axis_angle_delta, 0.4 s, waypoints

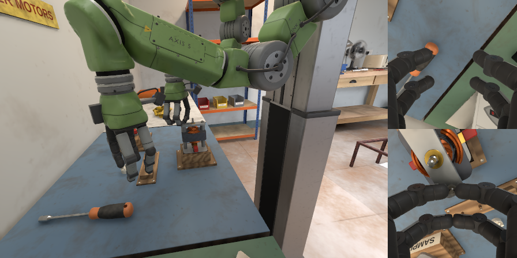R 313 7 962, 0 0 -100, 43 90 0, 5, tips 19 -11 130, 18 10 130, -18 7 128, -18 -6 128. L 411 273 981, 0 0 -100, -54 84 0, 45, tips 18 30 146, 18 -31 147, -18 -30 146, -18 30 147. Base. Camera 311 593 1174, -8 -93 -37, -99 11 -6

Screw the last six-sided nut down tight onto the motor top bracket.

right position: -0.7 -0.7 0.0; rotation: 0.00 0.00 -1.00 32.4; gripper: 0.3; thumb: 0.0 0.1 0.0; index: 0.0 -0.1 0.0; middle: 0.0 0.1 0.1; ring: 0.0 -0.1 0.1
left position: 0.0 0.0 0.0; rotation: 0.48 0.35 0.81 0.6; gripper: 4.5; thumb: 0.0 -0.1 0.0; index: 0.0 0.1 0.0; middle: 0.0 0.1 0.0; ring: 0.0 0.0 0.0
base: -0.1 0.0 0.0
